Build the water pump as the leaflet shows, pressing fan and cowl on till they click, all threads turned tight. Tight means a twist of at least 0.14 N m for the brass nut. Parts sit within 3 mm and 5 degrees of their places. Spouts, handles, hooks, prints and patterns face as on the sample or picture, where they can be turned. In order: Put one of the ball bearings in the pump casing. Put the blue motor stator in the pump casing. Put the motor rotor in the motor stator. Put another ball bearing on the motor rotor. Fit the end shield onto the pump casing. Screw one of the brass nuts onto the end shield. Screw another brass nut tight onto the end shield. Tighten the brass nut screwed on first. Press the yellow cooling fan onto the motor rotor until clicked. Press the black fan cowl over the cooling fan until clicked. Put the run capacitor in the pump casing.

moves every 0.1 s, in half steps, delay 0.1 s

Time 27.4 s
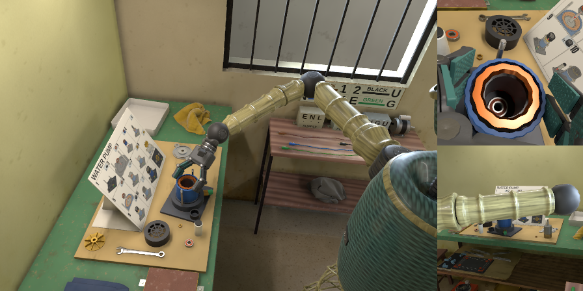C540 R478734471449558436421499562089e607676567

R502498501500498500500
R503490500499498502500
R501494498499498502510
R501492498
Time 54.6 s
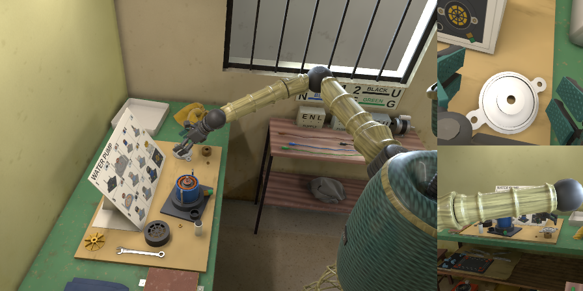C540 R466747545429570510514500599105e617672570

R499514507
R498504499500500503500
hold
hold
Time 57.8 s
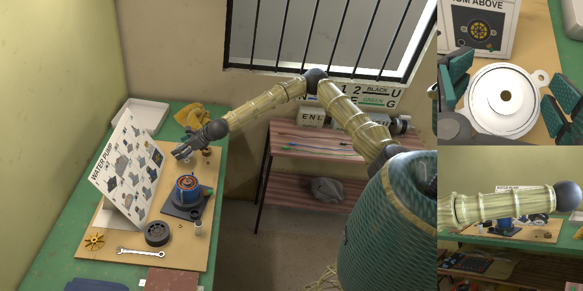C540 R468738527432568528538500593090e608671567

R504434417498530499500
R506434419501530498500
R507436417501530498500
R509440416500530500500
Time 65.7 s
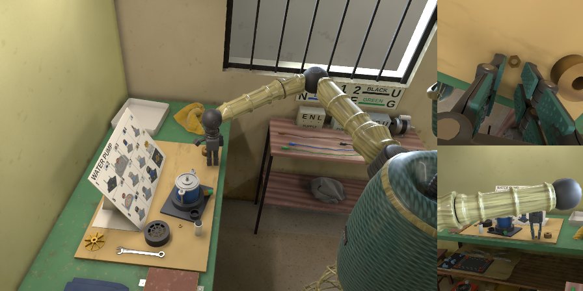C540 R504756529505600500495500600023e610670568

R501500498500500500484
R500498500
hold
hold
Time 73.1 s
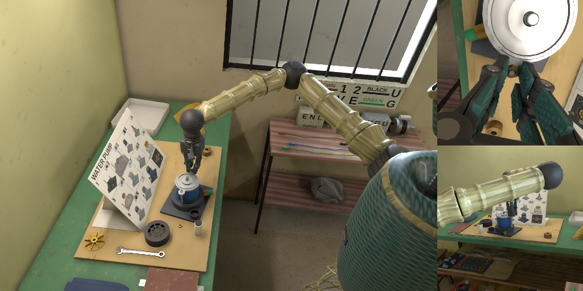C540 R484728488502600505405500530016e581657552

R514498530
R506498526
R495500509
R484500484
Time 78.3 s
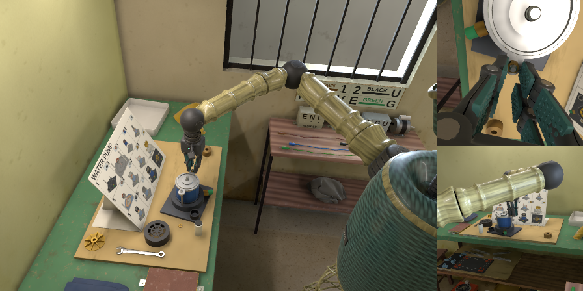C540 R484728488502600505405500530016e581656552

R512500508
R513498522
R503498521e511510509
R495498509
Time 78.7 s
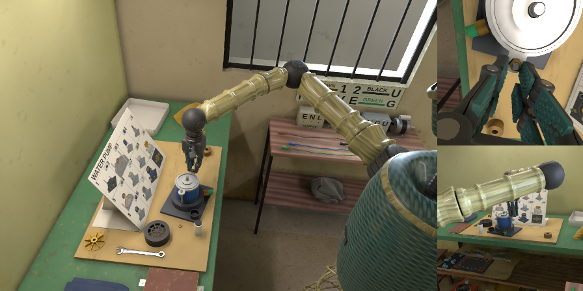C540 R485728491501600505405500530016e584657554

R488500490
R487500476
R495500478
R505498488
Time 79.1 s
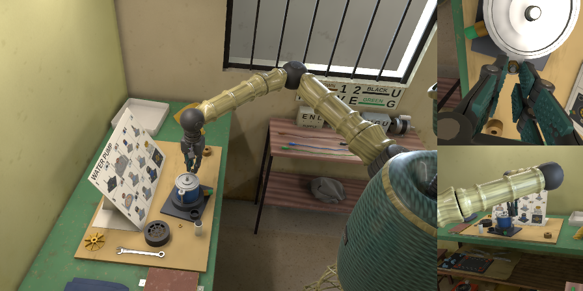C540 R484728488502600505405501530016e581657552

R512498508
R512498523
R503498521
R495500509
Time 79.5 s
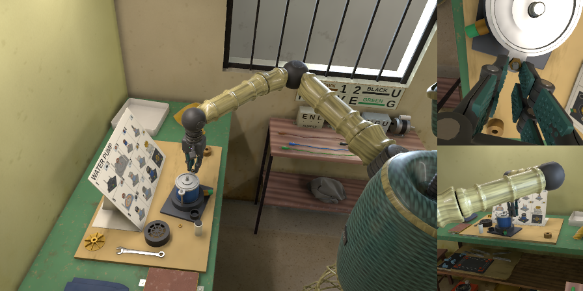C540 R485727491501600505405500530016e584657554

R488500490
R487500476
R492500478
R499500489
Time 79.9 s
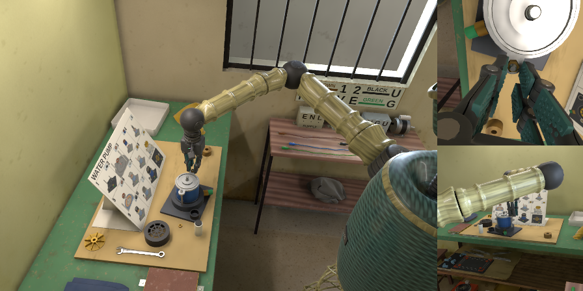C540 R484727489502600505405501530016e581657552

R505500507
R507500519
hold
R502498504
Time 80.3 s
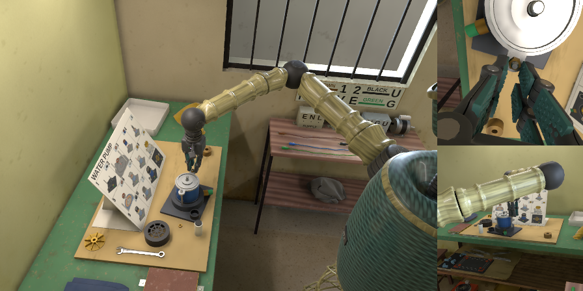C540 R485728491502600505405500530016e583657554

hold
hold
R500500497500500500504
hold
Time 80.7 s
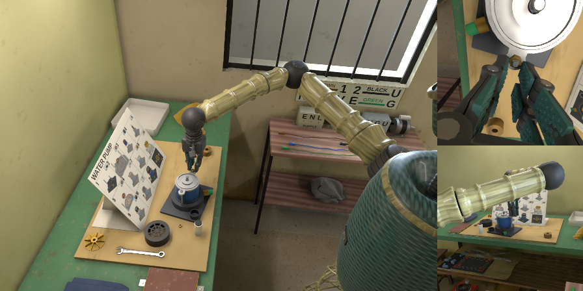C540 R485727491502600505405500530018e583657554

hold
hold
hold
hold
R500482500
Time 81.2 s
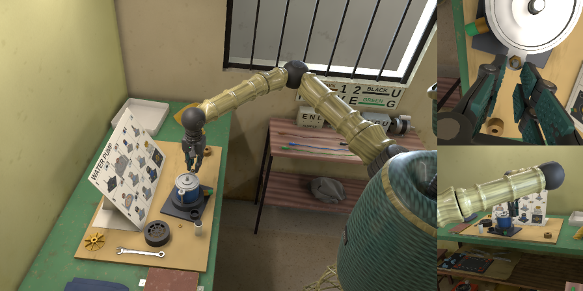C540 R485728491502600505405500530020e583657554

R500464494500498500500
R494452476500492500500
R486452454497486500503e476486479
R474458431497482500500e459488468
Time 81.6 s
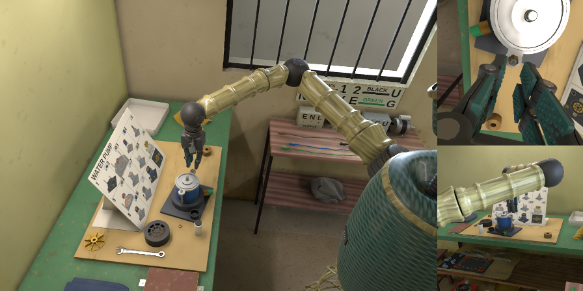C540 R483718486501600504403500525020e581653551

R469466416497480500500
R465476408497478500500
R464488404497478500500
R465504405497476500500
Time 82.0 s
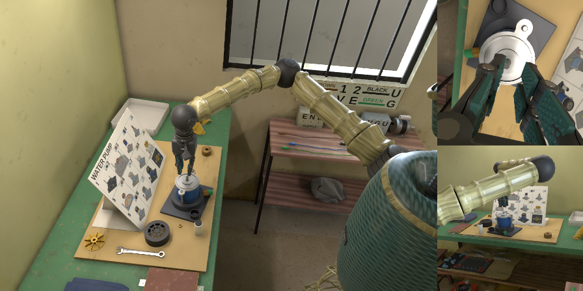C540 R475713467501600502400501509023e568650541

R467518406496474502500e442512448
R474534410494474500500e445522451
R482548416494472500500e451528456
R494566430496472502500e460536466
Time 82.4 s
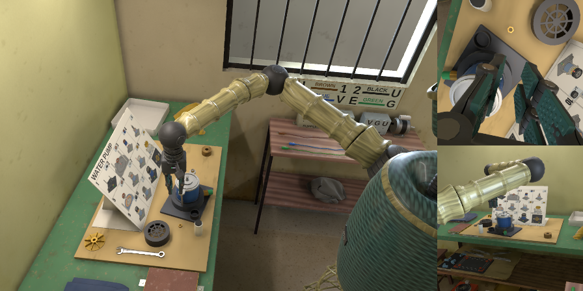C540 R469720447501600499401501488023e556654530

R507580443496472502500e471542478
R518588460496474499500e484552494
R526590472496476499500e492554504
R529584485496478499500e498542506
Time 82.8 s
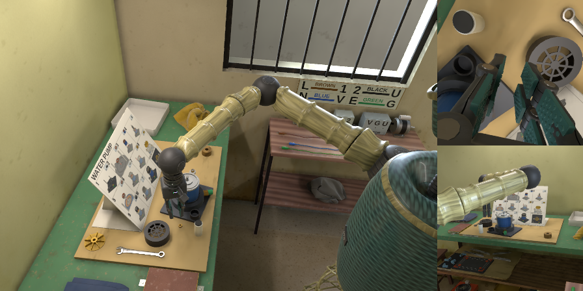C540 R472739438502600497405501469023e551664527

R526574494497484500500e504536511
R518554497497490500500
R508536499498494499500
R503518500
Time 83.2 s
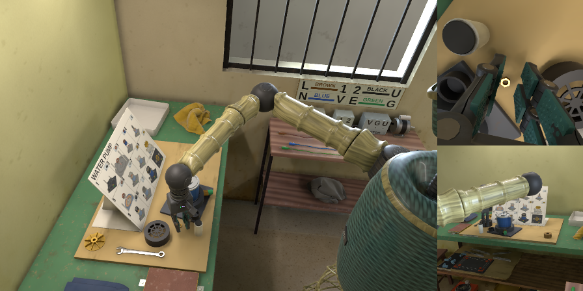C540 R476752437502600495408500460023e551671528

hold
hold
hold
hold
R500508500
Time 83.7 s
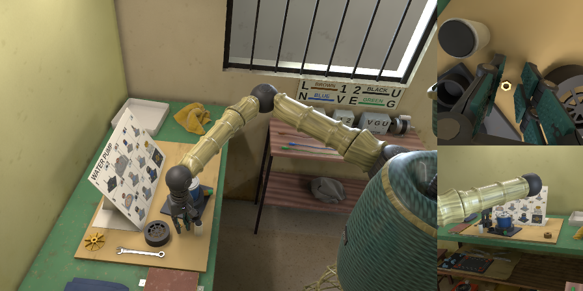C540 R476752437503600495408501460023e551671528

R502516501
R502518501
R500514500
R498508499
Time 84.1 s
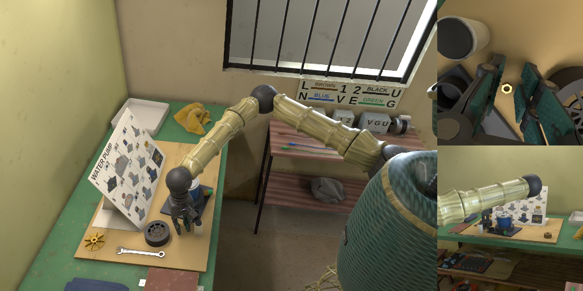C540 R476755437503600495408501460023e551672528

R500504500
hold
R500500500500500500483
hold
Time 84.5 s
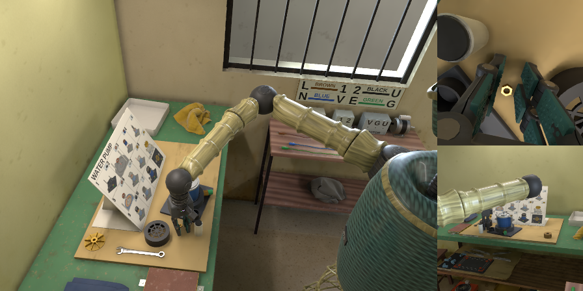C540 R476756437503600495408501460023e551673528

hold
R501500498
hold
hold
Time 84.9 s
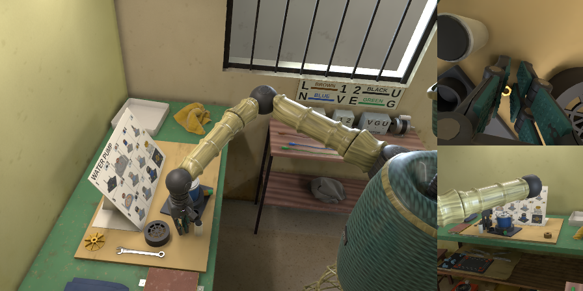C540 R476756437503600495408501460012e551673528

hold
R499484502
R496466502500502500500
R492444506500504500500
R489428509500506500500
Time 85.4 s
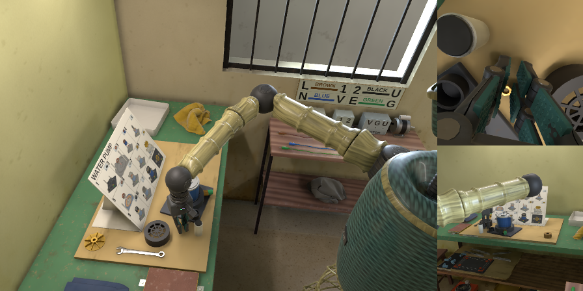C540 R475751437503600495408501461012e551669528

R490414512500510500500e510464506
R494410513500512500500
R503410518500512500500
R511414525500512500500
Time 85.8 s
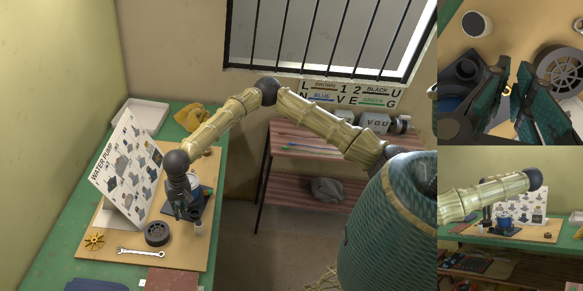C540 R473733440502600495405500468012e555660531

R516432537500510500500
R515454547501510498500
R507482553501508498500
R500502555500506500500
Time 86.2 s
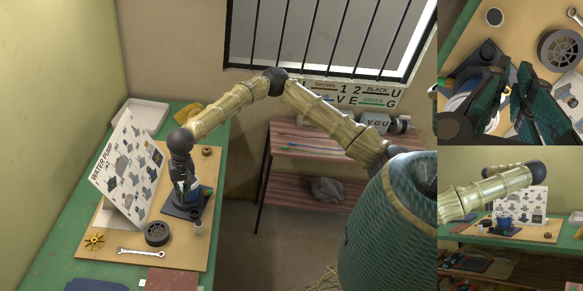C540 R477720449501600495403500476012e562655537

R498516540500504500500
R498520521e505516510
Re500510503
hold
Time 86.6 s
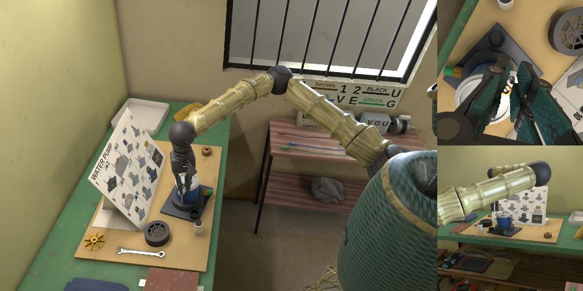C540 R476723457501600495402500478012e565657540

R501498498
hold
R498502499
R496504492
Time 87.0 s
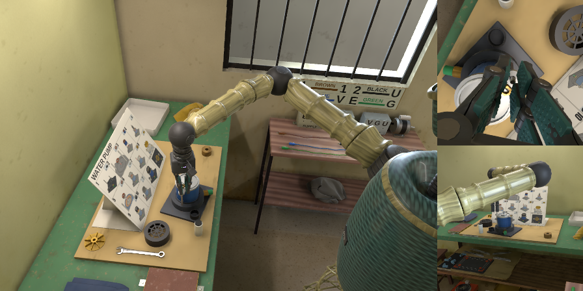C540 R476723457501600495402500478012e565657540

R496504486
R496506486
R498510490
R498514496
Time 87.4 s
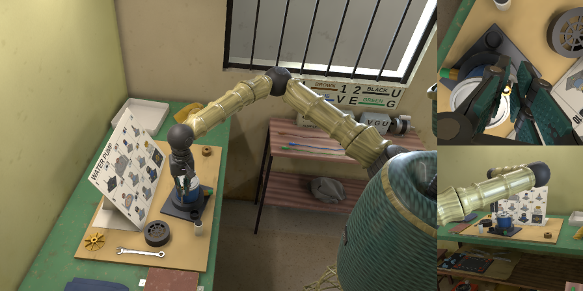C540 R475724454501600495402500478012e563658538

R498516499500504500500
R496512499500520500500
R496504499500538500500
R493504499500548500500e498500499
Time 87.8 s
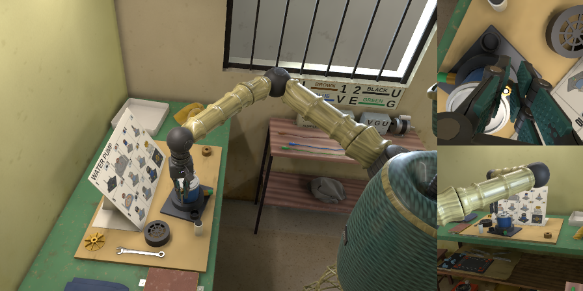C540 R475726454501600495401500488012e562658538

R493504499500552500500
R493504502500548500500
R494504500500540500500
R497504500500524500500
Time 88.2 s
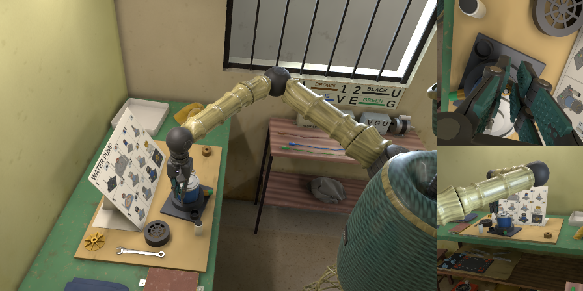C540 R473726454499600495403500524012e562656537

hold
hold
R501508493500500500510
R502510488500500500504
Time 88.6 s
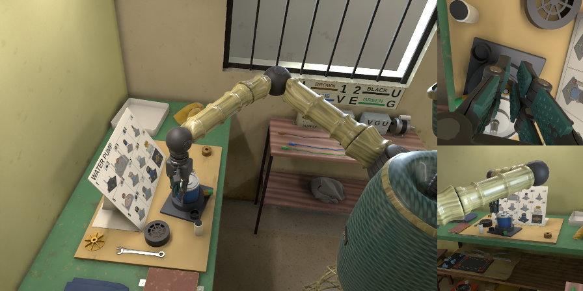C540 R473726454498600495405500530012e562656537

R507512501
R509502523
R505498525
R494498513
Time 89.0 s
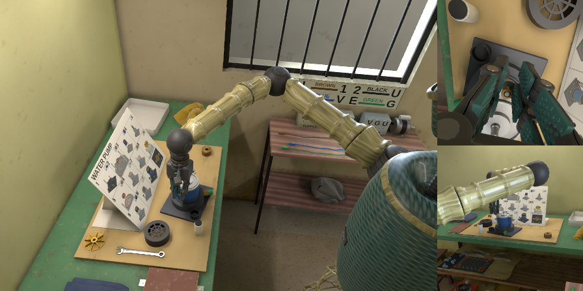C540 R474728456498600495405500530016e564657539

R486498486
R485498469
R492498472
R503498490
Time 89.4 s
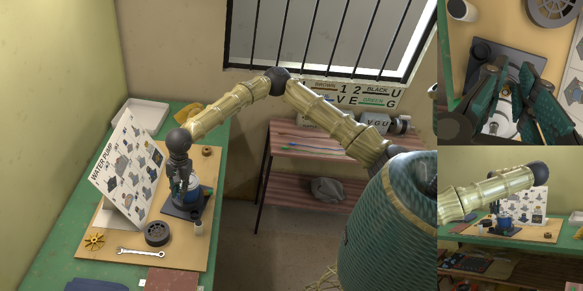C540 R472728453499600495405501530016e561656536

R514498514
R515498531e523508525
R506500526
R495500509
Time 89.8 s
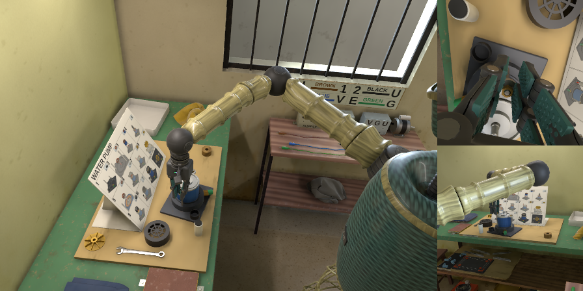C540 R474728456498600495405500530016e564657539

R487498484
R485498469
R492498472
R505500488
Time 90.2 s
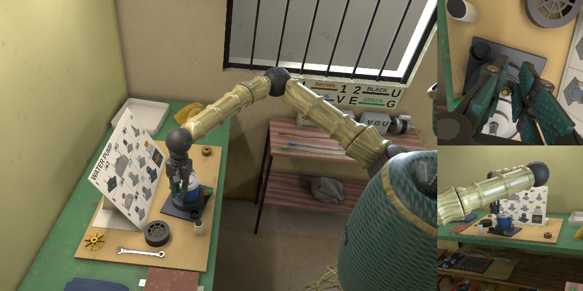C540 R472728453499600495405501530016e561657536

R512500513
R514498530
R505498528
R494498510
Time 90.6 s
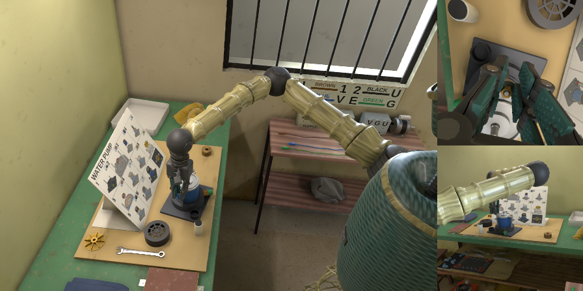C540 R474728456498600495405500530016e564657539

R486500486
R485500469
R492500472
R505500488
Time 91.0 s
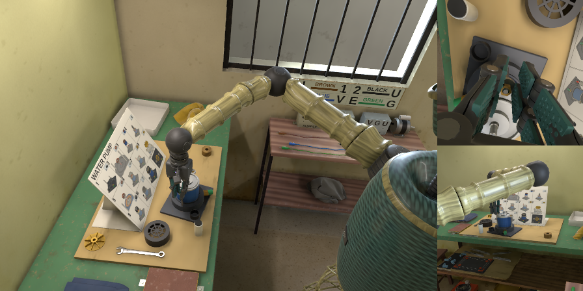C540 R472728453499600495405501530017e561657536

R512498513
R514498530
R506498526
R495498509
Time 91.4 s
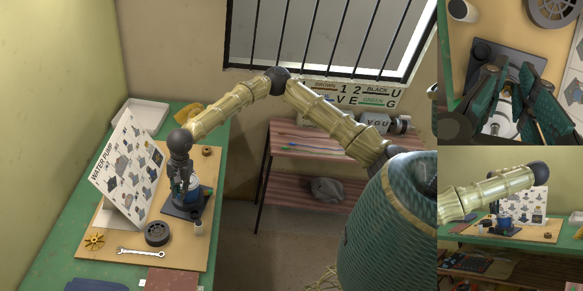C540 R474728456498600495405500530016e564657539

R484500484e485508487
R485500469
R492500472
R505500488
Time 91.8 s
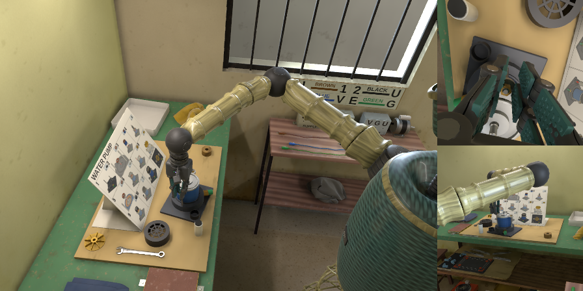C540 R472727453499600495405501530016e561657536

R512500513
R515498531
R505498528
R494498510
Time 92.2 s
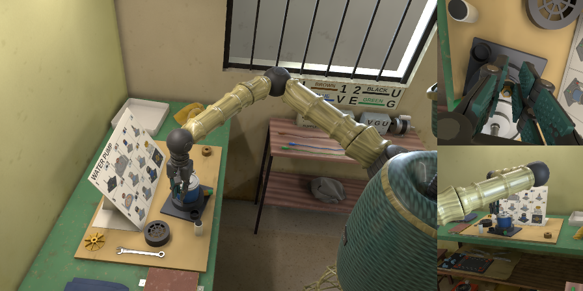C540 R474728456498600495405500530016e564657539

R487500484
R485500469
R492500472
R505500488
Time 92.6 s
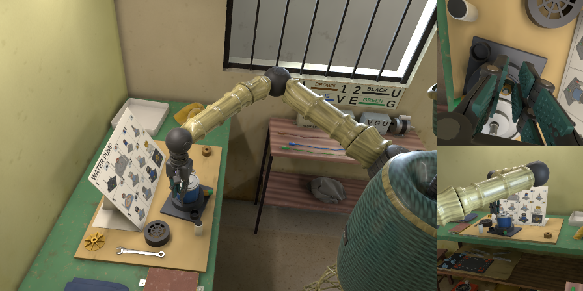C540 R472728453499600495405501530016e561657536

R512500513
R514498530
R506498526
R494498510
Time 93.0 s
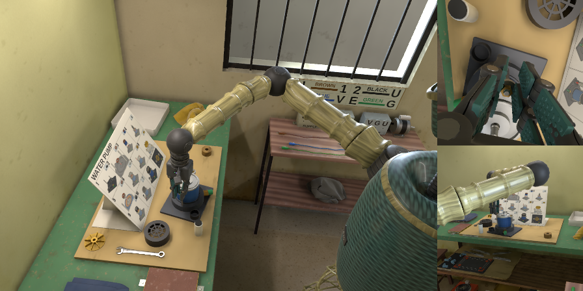C540 R474728456498600495405500530016e564657539

R486500488
R489500475
R491500479
hold
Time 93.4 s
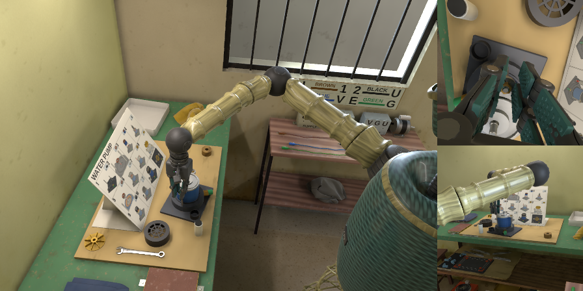C540 R473727454499600495405501530016e561656536

hold
hold
hold
R500500494
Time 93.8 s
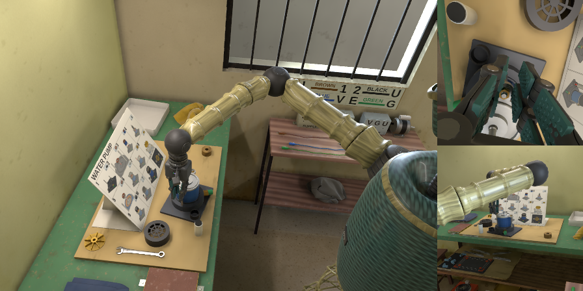C540 R472727453499600495405501530016e561656536

R506500492
R512500508e512504513
R514498527e520508522
R505498528
